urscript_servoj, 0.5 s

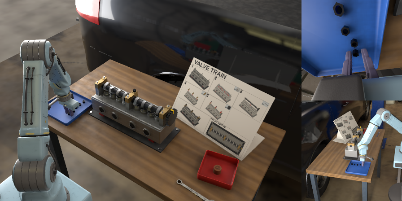R joints -38 44 1 105 -11 36 31, 459 318 20, 0 -1 -100, 0 -100 1, 22. Torso joints 493. Base. Camera -224 -666 1030, 63 44 -64, 57 -82 0
servoj([-0.6625, 0.7681, 0.0173, 1.8296, -0.1973, 0.6316, 0.5424])
rq_move(177)
set_torso([0.493])
set_base([0.000, 0.000, 0.0000])

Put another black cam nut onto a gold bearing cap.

servoj([-0.6593, 0.7677, 0.0174, 1.8331, -0.1964, 0.6273, 0.5413])
rq_move(255)
set_base([0.000, 0.000, -0.0003])
